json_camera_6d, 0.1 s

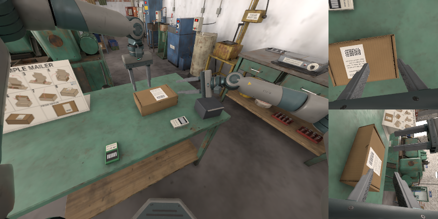R 86 -127 616, -89 0 45, -19 -91 -37, 50. L -121 -128 602, 0 72 70, -89 32 -33, 70. Base. Head 1 43. Camera 482, 0 -73 -69
{"right": {"position": [0.086, -0.127, 0.616], "rotation": [-0.405, 0.413, -0.815, -0.189, -0.911, -0.368], "gripper": 0.050}, "left": {"position": [-0.121, -0.128, 0.602], "rotation": [0.455, 0.620, -0.639, -0.890, 0.317, -0.327], "gripper": 0.070}, "base": [0.000, 0.000, 0.000], "head": [0.016, 0.754]}

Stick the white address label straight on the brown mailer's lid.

{"right": {"position": [0.086, -0.127, 0.616], "rotation": [-0.405, 0.413, -0.815, -0.188, -0.911, -0.368], "gripper": 0.050}, "left": {"position": [-0.156, -0.131, 0.589], "rotation": [0.456, 0.613, -0.645, -0.890, 0.314, -0.331], "gripper": 0.070}, "base": [0.000, 0.000, 0.000], "head": [0.016, 0.754]}
